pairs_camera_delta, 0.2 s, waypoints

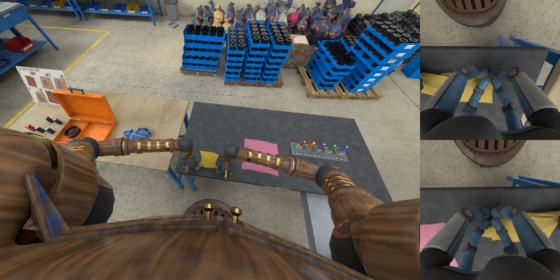R 93 196 947, -6 50 87, -59 -71 37, 12, tips 0 -14 180, 17 0 178, 0 18 177, -17 0 178. L -111 170 963, 5 51 86, -80 53 -27, 11, tips 0 14 179, 18 0 178, 0 -16 177, -15 0 179. Base. Camera 1744, 0 -51 -86

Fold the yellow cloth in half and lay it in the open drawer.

R: position x=+0 y=-2 z=-3 rotation rx=+0.4 ry=-0.3 rz=-0.5 grip=+17 thumb thumb_x=+0 thumb_y=-10 thumb_z=-1 index index_x=+7 index_y=+0 index_z=+1 middle middle_x=-1 middle_y=+6 middle_z=+2 ring ring_x=-7 ring_y=+0 ring_z=+1 | L: position x=+0 y=-2 z=-3 rotation rx=+0.7 ry=-0.3 rz=-0.4 grip=+17 thumb thumb_x=+0 thumb_y=+10 thumb_z=+0 index index_x=+7 index_y=+0 index_z=+1 middle middle_x=+0 middle_y=-8 middle_z=+2 ring ring_x=-8 ring_y=+0 ring_z=+0 | base forward=+0 left=+1 turn_left=+0.0
